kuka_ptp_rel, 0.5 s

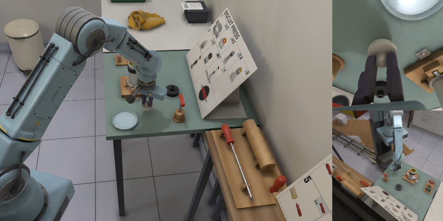R joints 22 45 -3 95 -10 47 -31, 563 -226 864, 0 0 -100, 12 99 0, 15. Torso joints 505. Base. Camera -205 -443 1690, 67 11 -74, 26 -96 8

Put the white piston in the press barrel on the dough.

PTP_REL {A1 -1.54, A2 -4.48, A3 6.16, A4 -11.89, A5 -11.27, A6 19.48, A7 -21.64}
GRIP(13.5)
